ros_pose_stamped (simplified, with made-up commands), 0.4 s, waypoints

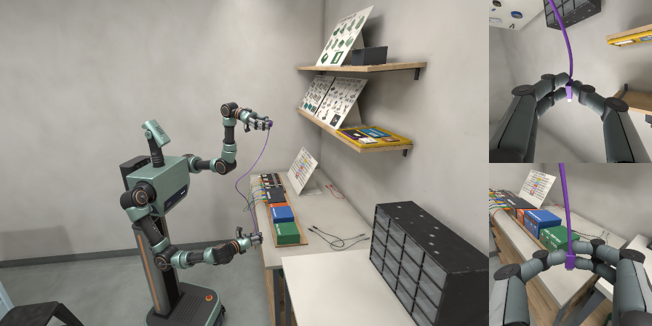R 620 -59 1015, 43 89 -15, 88 -38 28, 5, tips 0 -13 129, 12 9 130, -12 11 131. L 664 61 1543, 92 -30 -25, 35 93 15, 2, tips 0 8 145, 12 -10 147, -12 -11 147. Base. Camera 967 -1054 1800, -34 87 -35, 94 33 -8
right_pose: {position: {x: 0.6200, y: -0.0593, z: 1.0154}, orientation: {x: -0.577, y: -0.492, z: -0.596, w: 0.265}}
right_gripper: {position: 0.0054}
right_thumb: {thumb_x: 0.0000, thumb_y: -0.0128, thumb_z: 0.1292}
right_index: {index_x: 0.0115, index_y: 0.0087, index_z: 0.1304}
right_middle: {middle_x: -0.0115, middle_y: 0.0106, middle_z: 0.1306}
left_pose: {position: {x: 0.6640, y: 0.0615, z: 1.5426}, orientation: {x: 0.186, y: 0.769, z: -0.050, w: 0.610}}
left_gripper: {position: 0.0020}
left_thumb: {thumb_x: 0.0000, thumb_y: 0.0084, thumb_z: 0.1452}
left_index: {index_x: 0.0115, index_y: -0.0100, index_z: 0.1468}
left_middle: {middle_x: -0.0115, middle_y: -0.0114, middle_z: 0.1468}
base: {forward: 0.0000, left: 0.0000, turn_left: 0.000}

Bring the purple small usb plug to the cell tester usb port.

right_pose: {position: {x: 0.6123, y: -0.0527, z: 1.0067}, orientation: {x: -0.534, y: -0.564, z: -0.583, w: 0.239}}
right_gripper: {position: 0.0000}
right_thumb: {thumb_x: 0.0000, thumb_y: -0.0018, thumb_z: 0.1227}
right_index: {index_x: 0.0115, index_y: 0.0002, index_z: 0.1257}
right_middle: {middle_x: -0.0115, middle_y: 0.0007, middle_z: 0.1249}
left_pose: {position: {x: 0.6757, y: 0.1316, z: 1.4669}, orientation: {x: 0.112, y: 0.819, z: 0.039, w: 0.561}}
left_gripper: {position: 0.0000}
left_thumb: {thumb_x: 0.0000, thumb_y: -0.0098, thumb_z: 0.1354}
left_index: {index_x: 0.0115, index_y: 0.0054, index_z: 0.1399}
left_middle: {middle_x: -0.0115, middle_y: 0.0041, middle_z: 0.1398}
base: {forward: 0.0000, left: 0.0001, turn_left: 0.000}
